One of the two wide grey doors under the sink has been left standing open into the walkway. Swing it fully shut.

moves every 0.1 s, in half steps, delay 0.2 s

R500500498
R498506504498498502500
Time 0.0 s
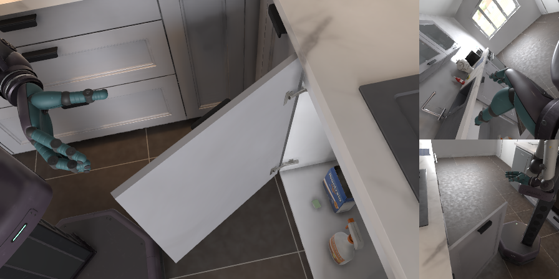C560 R446606318599512488487503401096t515488623i521606624m504606625r487607622l472604602e396524314

R497516514497496506500
R494532529495492514500
R492548543492488521500
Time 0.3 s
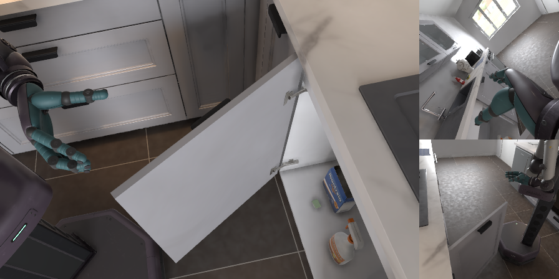C560 R446607318599512488487503401096t515488623i521606624m504606625r487607622l472604602e396524314

R489566559488482527500
R486582571485478533500
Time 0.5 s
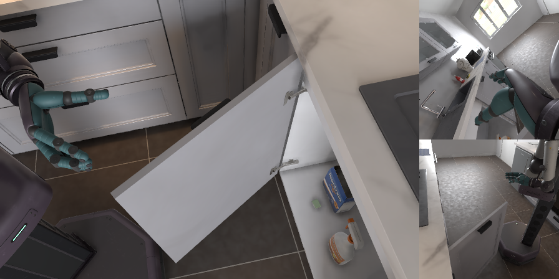C560 R445609319598514489489501401096t515488623i521606624m504606625r487607622l472604602e397525316

R485594582483476538500
R483600586484474542500
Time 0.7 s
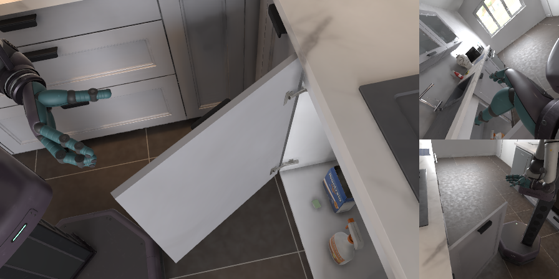C560 R445612322598519491491499400096t515488623i521606624m504606625r487607622l472604602e398527319

R483604586482472542500
R481604586482472542500
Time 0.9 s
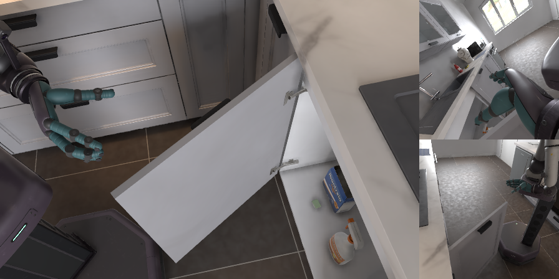C560 R444620330596529497499493400096t515488623i521606624m504606625r487607622l472604602e401531324

R483604582482470542500
R485604580481470540500
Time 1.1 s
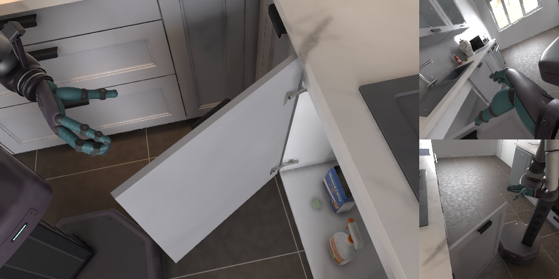C560 R442629337592540502507489401096t515488623i521606624m504606625r487607622l472604602e403535329

R486606575481470540500
R490606571479468538500
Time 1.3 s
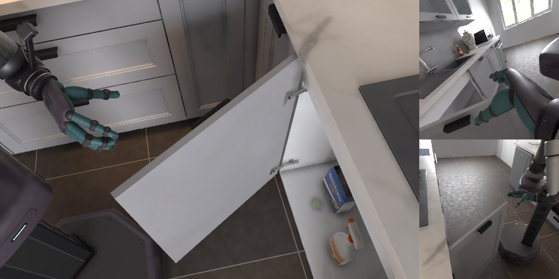C560 R441637344587550507516485402096t515488623i521606624m504606625r487607622l472604602e405539334

R495608563479468536500
R503608554479466534500
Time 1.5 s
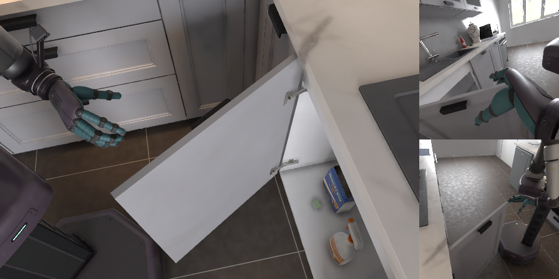C560 R440646350580559510525482405096t515488623i521606624m504606625r487607622l472604602e407544338

R513608539477464532500
R528608522475462530500
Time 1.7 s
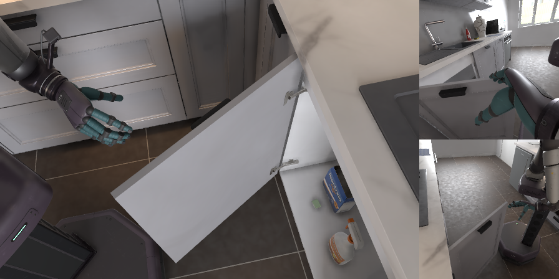C560 R439652355575565513533481407096t515488623i521606624m504606625r487607622l472604602e409549341

R542600500474464524500
R556590477473466518500
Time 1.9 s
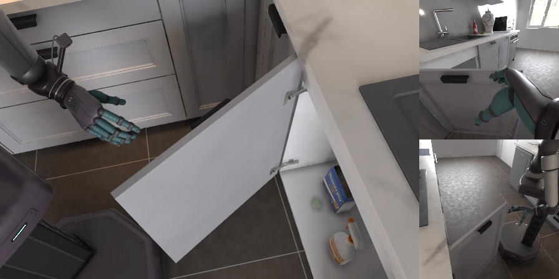C560 R439663360565574515545478413096t515488623i521606624m504606625r487607622l472604602e411554344

R559570461477470512500
R556550453481476508500
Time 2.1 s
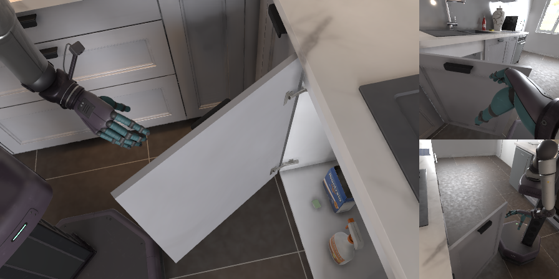C560 R442672361558580516555476420096t515488623i521606624m504606625r487607622l472604602e414559346

R550532452486484503500
R542518454490490503500
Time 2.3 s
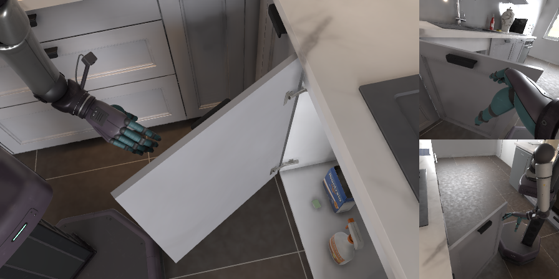C560 R446678359554583515562473427096t515488623i521606624m504606625r487607622l472604602e417562346

R544510448490492501500
R547504442490492501500
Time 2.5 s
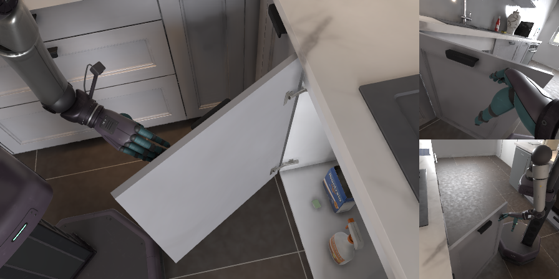C560 R449681356552584515566471431096t515488623i521606624m504606625r487607622l472604602e419564346

R558502429488492499500
R575504415486492499500
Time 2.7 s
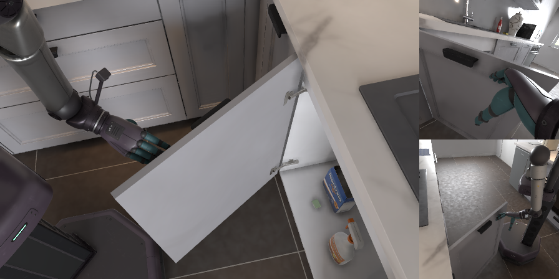C560 R453683352551585514568470433096t515488623i521606624m504606625r487607622l472604602e421564345

R587504410484490499500m500502500r500502499e543502466
R594504408482490500500e547504462
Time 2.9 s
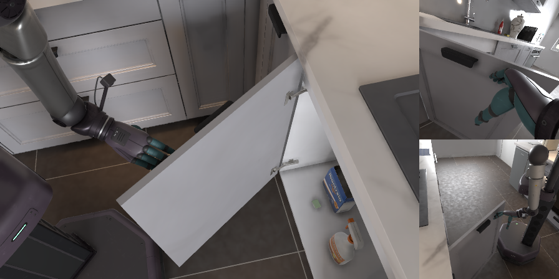C560 R456683348551585512570468436096t515488623i521606624m504605626r488605622l472604602e422564344

R601504411482490500500r500501500e549506460
R605504415482490500500e547508460
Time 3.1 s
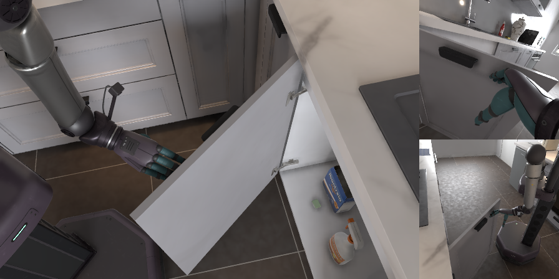C560 R464684340551586510571465440096t515488623i521606624m504606626r488606622l472604602e425564341

R610504420484490499500
R614502426484490497500
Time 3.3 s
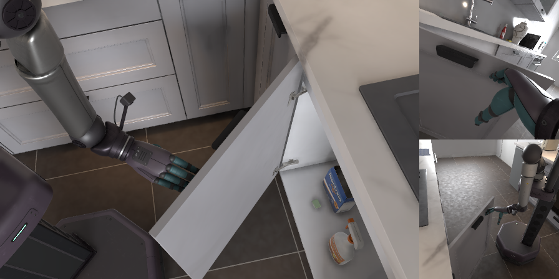C560 R472684333550586507573462443096t515488623i521606624m504607626r488607621l472604602e429564338

R615502432486490497500e528516479
R615502438486492497500m500500499e507526509
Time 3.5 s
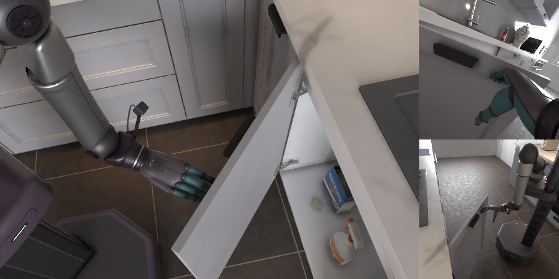C560 R480684327550586504575459447096t515488623i521606624m504607626r488607622l472604602e432565335

R610502446488492497500e493536531
R607502455488492497500e485542541
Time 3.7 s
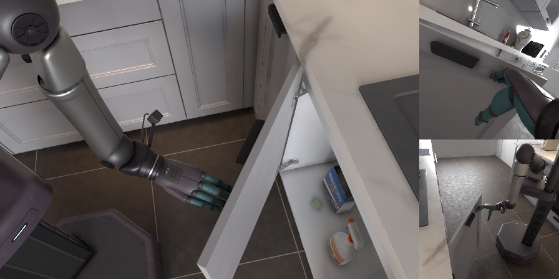C560 R489685321551586502576457451096t515488623i521606624m504606626r488607622l472604602e435566333

R601500463490492497500e486550543
R598500470490492497500m500500501e486558543
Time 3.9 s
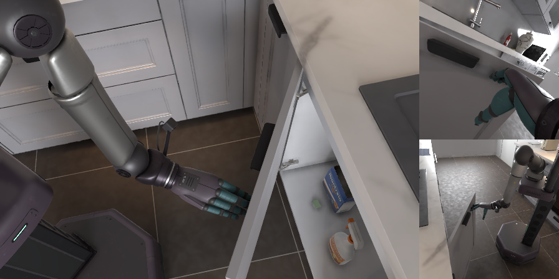C560 R498685317551586500577455454096t515488623i521606624m504606625r488607622l472604602e435568334

R592500474492492497500e487562541
R587500481494492497500e493562533
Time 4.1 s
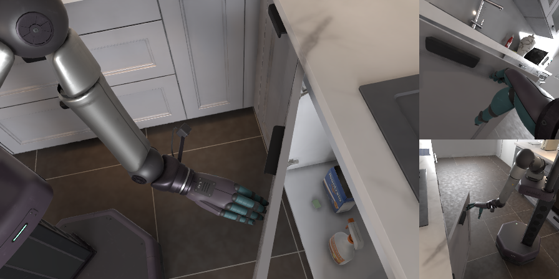C560 R506686313551586499577453457096t515488623i521606624m504606625r488607622l472604602e434572337

R581498483494492497500e505552514
R575498488494492497500e510546505
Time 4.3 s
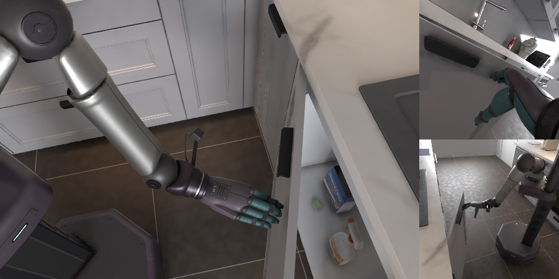C560 R512686312552586498578452459096t515488623i521606624m504607625r488607622l472604602e433576340

R571498488496492496500e510544503
R565500490496494496500e512544501
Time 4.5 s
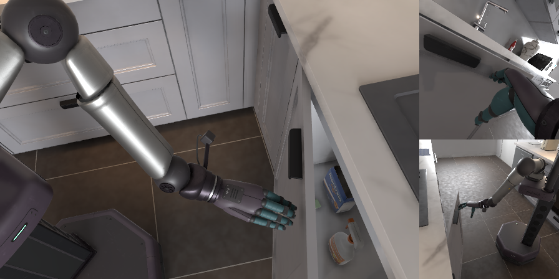C560 R519686310552585498578451462096t515488623i521606624m504607626r488607622l472604602e433580342

R560500493498494498500e514538497
R554500495498494498500e519530488
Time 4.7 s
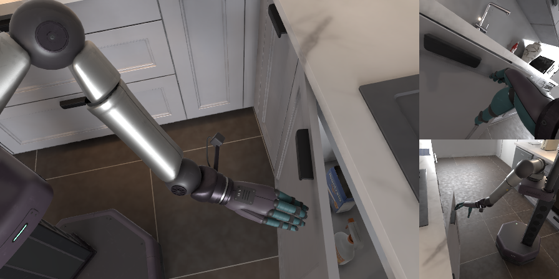C560 R526686309553585498579450465096t515488623i521606624m504607626r488607622l472604602e434584342

R550498496498494498500e519524486
R544498498e519520484
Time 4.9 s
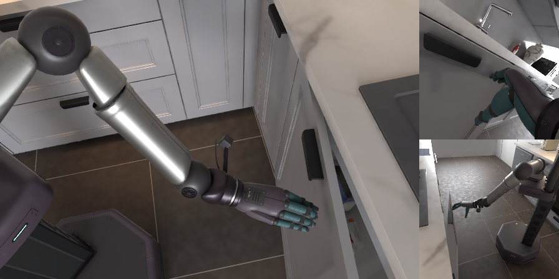C560 R531686309554584498579449467096t515488623i521606624m504606626r488607622l472604602e435587342

R540498499498496496500e519520484
R534498499498496498500e515516487
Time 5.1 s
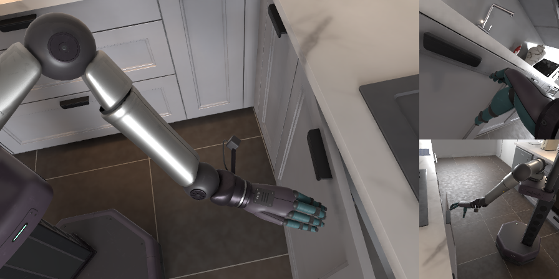C560 R536686308554584498580448468096t515488623i521606624m504606626r488607622l472604602e437589341

R530498499498496498500e513516489
R526498502e511516491
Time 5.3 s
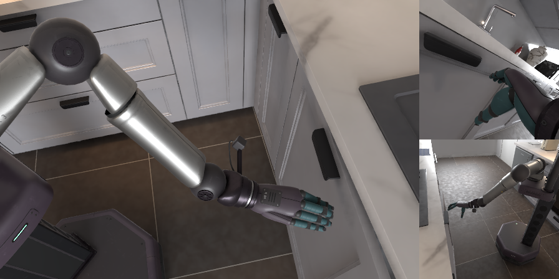C560 R539686308554584498580448470096t515488623i521606624m504606626r488607622l472604602e438590340

R518498500
R510498499500498498500
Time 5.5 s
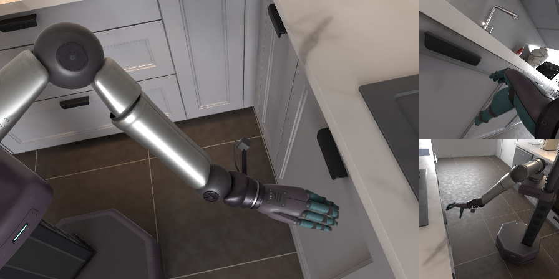C560 R542686308555584499580447471096t515488623i521606624m504606626r488607622l472604602e439591339

hold
hold
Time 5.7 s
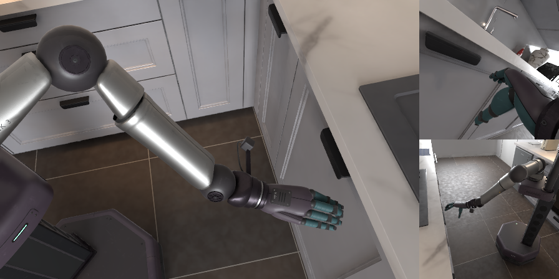C560 R544686308555584499580447472096t515488623i521606624m504606626r488607622l472604602e440592338

hold
hold
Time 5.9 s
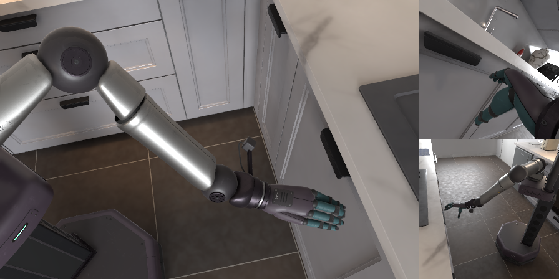C560 R544686308555583499580447472096t515488623i521606624m504606626r488607622l472604602e441592338

hold
hold
R496496500
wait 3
R494496499
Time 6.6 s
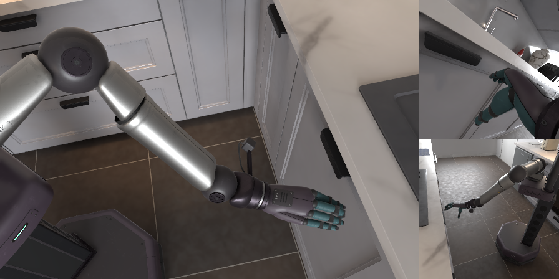C560 R544686308555583499580447472096t515488623i521606624m504606626r488607622l472604602e441592338

R482494498
R465490495
R439482489
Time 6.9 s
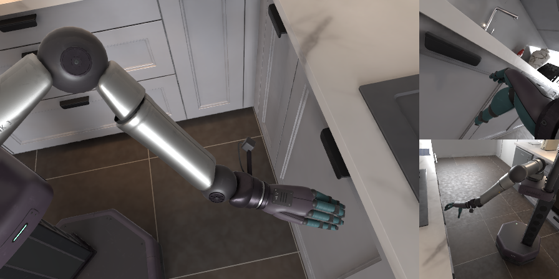C560 R544686308555583499580447472096t515488623i521606624m504606626r488607622l472604602e440592338

R416476485
R392470481
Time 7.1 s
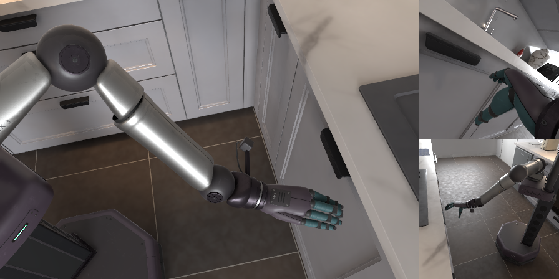C560 R543686308555583499580447472096t515488623i521606624m504606626r488607622l472604602e440591338

R380468482
R376468481
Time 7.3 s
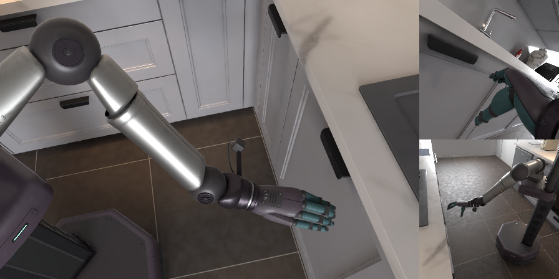C560 R537684307555583499580446472096t515488623i521606624m504606626r488607622l472604602e438588340

R384470482e463450517
R402476484
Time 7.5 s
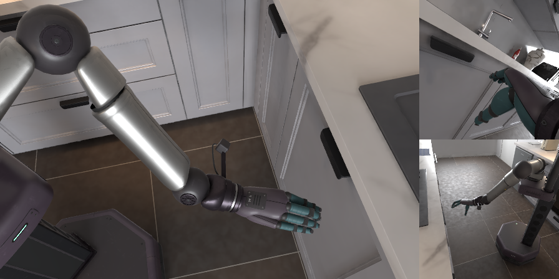C560 R528682306556583499580446472096t515488623i521606624m504606626r488607622l472604602e435583342

R427480488
R453488492
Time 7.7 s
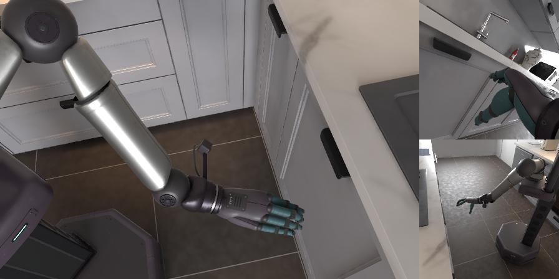C560 R519680304556583499580446472096t515488623i521606624m504606626r488607622l472604602e432580343

hold
hold
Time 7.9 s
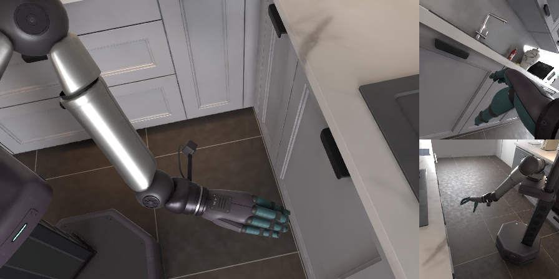C560 R513678303556583499580446472096t515488623i521606624m504606626r488607622l472604602e430577344

hold
hold
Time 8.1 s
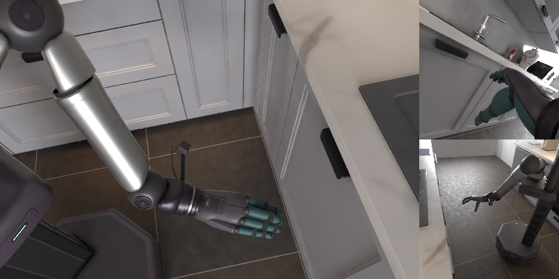C560 R510677303556583499580446472096t515488623i521606624m504606626r488607622l472604602e429576344

hold
hold
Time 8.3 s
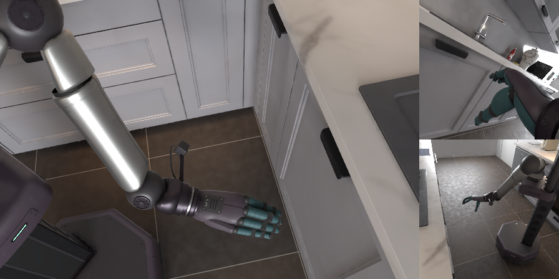C560 R510677303555583499580446472096t515488623i521606624m504606626r488607622l472604602e429576344

hold
hold
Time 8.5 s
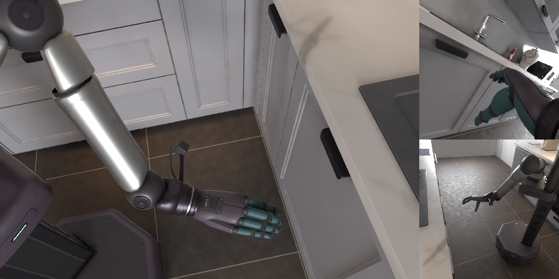C560 R510677303555583499580446472096t515488623i521606624m504606626r488607622l472604602e429576344

hold
hold
